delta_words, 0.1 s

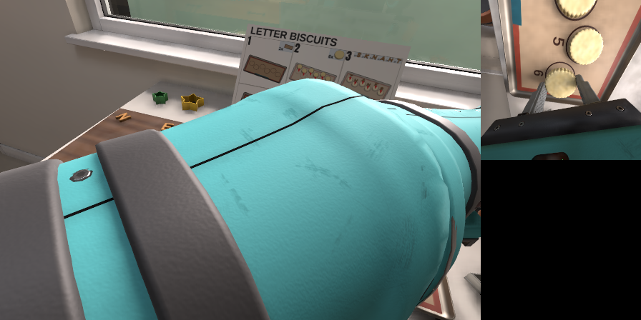R 331 406 263, 0 100 0, -3 0 100, 56. Camera 448, 3 65 76, 100 -4 0

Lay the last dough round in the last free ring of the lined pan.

R right 2 down 21 near 1 tipaway 0 close 4
